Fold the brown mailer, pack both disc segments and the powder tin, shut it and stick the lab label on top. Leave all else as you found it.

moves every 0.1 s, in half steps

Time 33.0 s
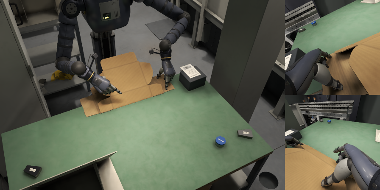C545 R457762520548577542564502423068t516490623i515603625m506543574r490540566l479539560e376763573 L527786555475596488455499589064t515506625i515399625m506456573r490460565l478461559e565735655

Rt497500499 Lt500479502i501521503m500500497r500500497
Rt497503500 Lt500476502i500523503m500500497r500500497l501499498
R503496488504502499500t498505501 Lt500478502i500522503m500500497l501500498
R507474465514508495500t498505501 Lt499484502i500516502m500500497r500500497l500500498
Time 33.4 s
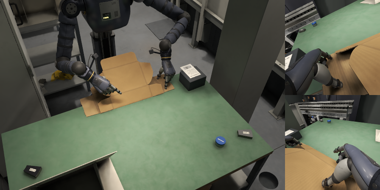C545 R457761520548576543563503423067t515492623i515603625m506543574r490540566l479539560e376763573 L527785555475596488455500589055t516501626i516406627m506456569r490460561l479460556e565735655

R514456438523512491500 Lt499489501i500510501m500500497r500500497l500500498
R521458419525514490500 Lt499491501i500508501m500500497l500500498
R525472409526514488500 Lm500500497r500499497l500499498
R526486406524514488500t500499500 Lt499493501i500505501m500500497l500499498
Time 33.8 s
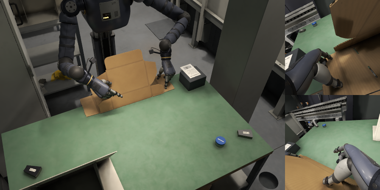C545 R461752504558563551556514418062t514496624i515603625m506543574r490540566l479539560e385756561 L527785555475596488455500589055t517501626i516407627m506456565r490460558l479460553e565735655

R528496406523514489500 Lt499496500i500502500m500499498
R527508404521516489500t501499500 Lt498498500i499501500r499498499l500499499
R518518406517518492500t501499500 Lt498497500i499502500m500499501
R490522411508518502500t501496500 Lt498498500i499501500m500500501r500499501l500500501
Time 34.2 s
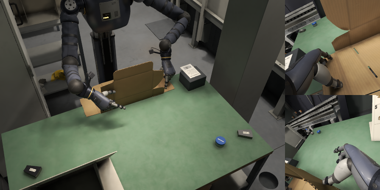C545 R466752484569550553549523416063t515495624i515603625m506543574r490540566l479539560e395746551 L527785555475596488455500589056t516501625i516406627m506455563r490458557l478459551e565735655

R463522418497516512500t501495500 L500526502t499500500i500499500m500501502r500500502
R444518430491510520500t500496500 L498516500504504501500t499501500i500498499m500501503r500501503l501501502
R436512444489502526500 L499502498504506501500t499498500i499500500m500501504r500501503l501501503
R434506460489496528500 L497486497504506501500t499492501i500507501l501501502
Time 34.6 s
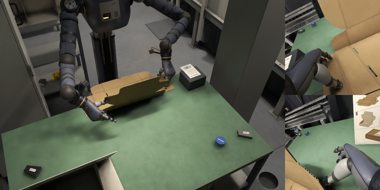C545 R455756469565560546540525412068t515490624i515603625m506543574r490540566l479539560e393737543 L527785555475596489457499590056t516502625i515406627m506456567r490459560l479460554e565735655

R436500484485490527500t500502501i500498501 L494468500502506500500t500480501i501518501m500500501r500499500
R446496525478484521500 L492452508500504500500t501465498i502535498m500499498r500499499l500499499
R460496566474482514500t500503501 L489448518500504500500t501465495i502534495m500500497r500499497l500499498
R468498583472480511500t500513503i500488503m500500499r500500499l500500499 L479454524499506498500t499514498i499483498m500500507r500502506l500501505
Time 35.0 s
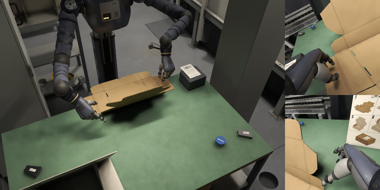C545 R443756473549577541545518413065t515492624i515600626m506543574r490540566l479539560e383740546 L525776556474596490460499592007t516469625i517438626m506456566r490458559l478459554e567731655

R470498583472478511500t500503500i500498500m500501500r500500501l500499500 L469466525497510495500t499524496i499476493
R471500581473478510500t500501499m500500501r500500501 L459486523496512493500t499519498i499480499m500500506
R469500581473478510500t500497498i500503498m500500501l500500501 L454500519494514490500t500492499i501510499m500500499r500499499l500500499
R467500582475478510500t500501499i500499499 L450508518494516490500t500503498i500499495m500500501r500500501l500500501e495508495
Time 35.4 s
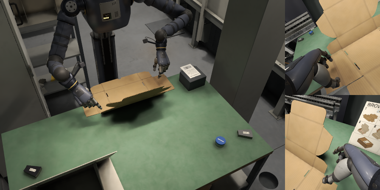C545 R436757491536588529558504418059t515497625i515597626m506544575r490540567l478539560e369749558 L517772561479597489469504595034t515487622i515419624m506456573r490460565l478461559e567731656

R469500581475478510500t500508501i500493501m500500499r500500499l501501499 L452510517494518490500t500504494i500497492m500500501r500500501
R474500576475478510500t501526501i501475501m500500497r500500497l501500497e450520551 L452510517494518490500i499493492
R484502570475476510500t500507501i500494501m500500499r500500499l501500500 L452512517494516490500t499501492i499499494l501500500
R503504554477474511500t500513499i500488499m500500498r500500498l500500499 L454512517492516490500t500495498i500505499r500500499
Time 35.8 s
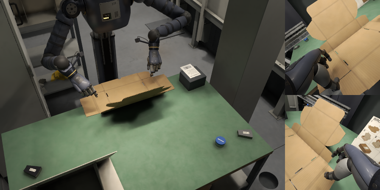C545 R429757507525596516571493429033t516514626i516579627m506544573r490540565l479539558e357753569 L507774565485598487482510598038t515490616i515417615m506457574r490460566l478461560e565734654

R519506538479472509500t499488498i499513498m500500502r500500501l500500502 L454512519492516490500t501486497i502513497m500500497r500500497l501500497
R532508527482472508500r500500501l500500501 L454510517494516490500t500497497i500501500m500500501r499500500l500500499
R537510524481470510500 L452510517494516490500t501493495i501505498m500500499r500500499l500500499
R540508523481470510500t500495500 L452510517494516490500t500505495i500495495m500500502r500500502l500500502
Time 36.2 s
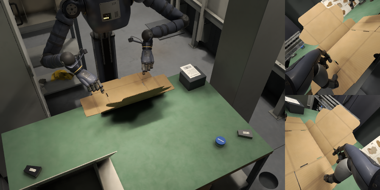C545 R435759514515599504585489448049t515503624i515591625m506544574r490540566l479539560e357753569 L497776569491598483495517599027t515482612i516424614m506457574r490460565l479461558e562739653

R538508522482472508500 L454512519494516490500t500500501i500501498m500500499r501500500l500500501
R538508522482472508500 L454512519493516488500t500490499i501510496m500500497r500499498l500499498
R540508523481470510500 L452510517492516490500t500501500i500500499m500500501r500500501l501500500
R540510523481470510500 L453512515492516492500t501495497i501504497m500500499r500500499l500500499e482520489
